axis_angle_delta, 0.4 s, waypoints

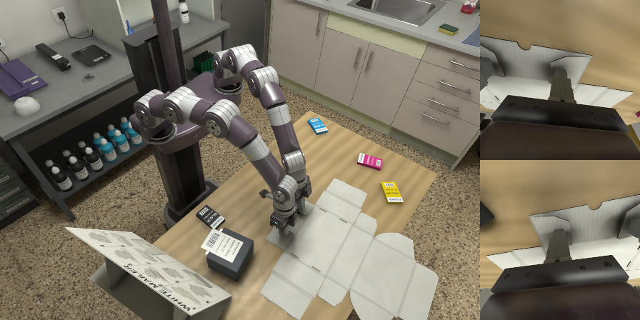R 603 -132 26, 11 -2 -99, -9 100 -3, 0. L 588 -4 29, 24 6 -97, -10 99 3, 0. Base. Camera 854 -626 993, -45 50 -74, 75 66 -1

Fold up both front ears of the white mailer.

right position: 0.1 -0.9 5.9; rotation: -0.96 -0.17 0.23 0.1
left position: -0.2 1.1 5.1; rotation: -0.53 0.46 0.71 0.3
base: 0.0 0.0 0.0
